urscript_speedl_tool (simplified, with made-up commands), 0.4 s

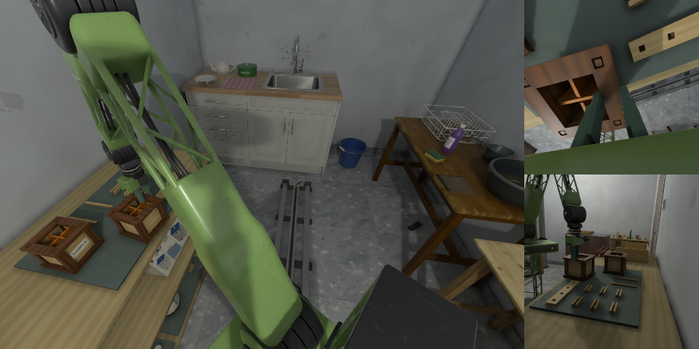R -471 644 614, -1 100 0, 32 1 95, 27. Base. Camera 767, 0 64 76, 100 0 0

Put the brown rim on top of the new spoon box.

speedl(in_tool([-0.001, 0.000, 0.002, -0.01, -0.01, 0.00]), a=5)
rq_move(157)
set_base([0.000, 0.000, 0.000])
